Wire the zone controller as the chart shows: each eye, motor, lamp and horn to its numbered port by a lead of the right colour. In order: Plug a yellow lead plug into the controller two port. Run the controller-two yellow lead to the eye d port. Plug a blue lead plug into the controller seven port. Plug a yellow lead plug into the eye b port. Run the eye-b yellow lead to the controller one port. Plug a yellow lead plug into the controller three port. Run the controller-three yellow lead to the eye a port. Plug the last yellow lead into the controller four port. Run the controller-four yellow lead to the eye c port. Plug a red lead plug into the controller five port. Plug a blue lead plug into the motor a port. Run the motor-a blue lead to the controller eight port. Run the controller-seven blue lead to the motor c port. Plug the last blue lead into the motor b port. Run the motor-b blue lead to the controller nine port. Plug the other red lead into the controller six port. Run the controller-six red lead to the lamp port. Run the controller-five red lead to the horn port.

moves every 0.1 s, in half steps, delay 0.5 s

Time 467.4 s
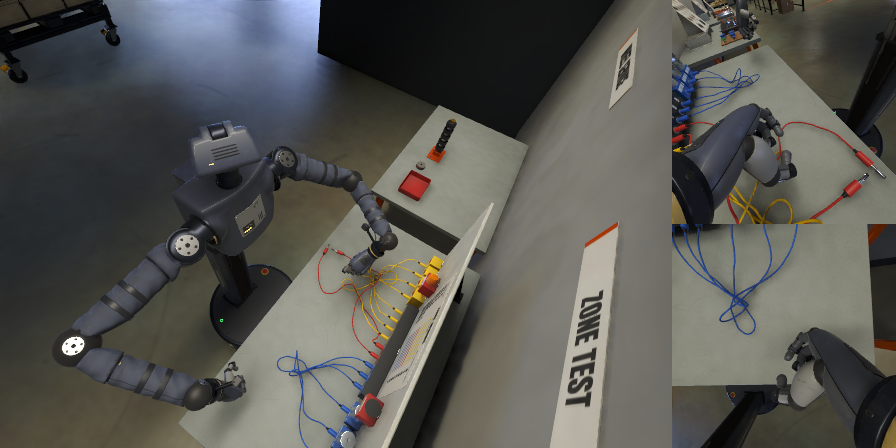C555 R447792296504564577543568441013t517527606i517567608m506543574r490540566l479539560e364712295 L542797402468591525562500578013t517473606i517433608m506457574r490460566l478461559e540747477

L501500505 B500500553
R505498503 B500500561
B500500561
B500500554
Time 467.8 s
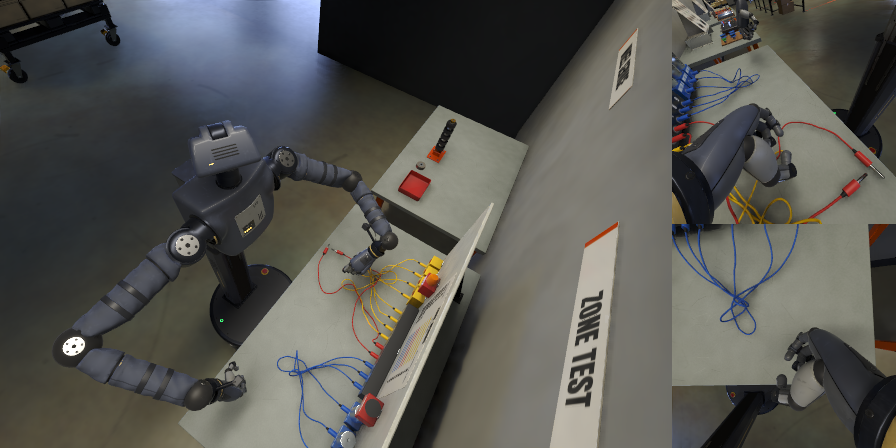C555 R448792296503564577544568441013t517527606i517567608m506543574r490540566l479539560e364712295 L542797403468591525561500579013t517473606i517433608m506457574r490460566l478461559e540747478

B500500541
B500500522
R497500497 L498500496
R496500499
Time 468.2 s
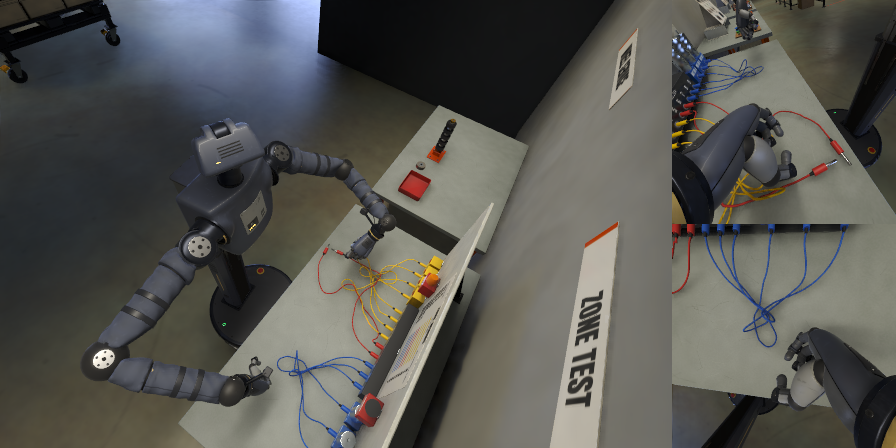C555 R468792302491564576552568449013t517527606i517567608m506543574r490540566l479539560e382712288 L544797423464591520548500588013t517473606i517433608m506457574r490460566l478461559e532747494

L500500497
hold
R500500500
hold
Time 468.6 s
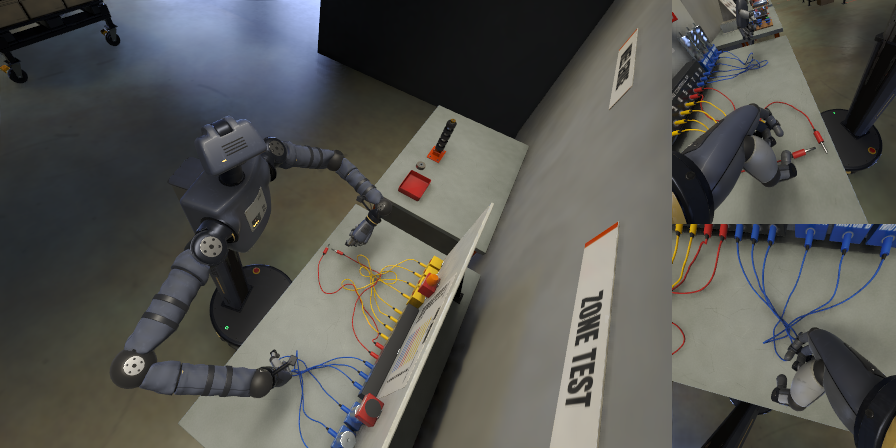C555 R480792307483564575557568454013t517527606i517567608m506543574r490540566l479539560e399712284 L543797435462591515539500592013t517473606i517433608m506457574r490460566l478461559e522747507

hold
L500502500
L500508500
L499520499
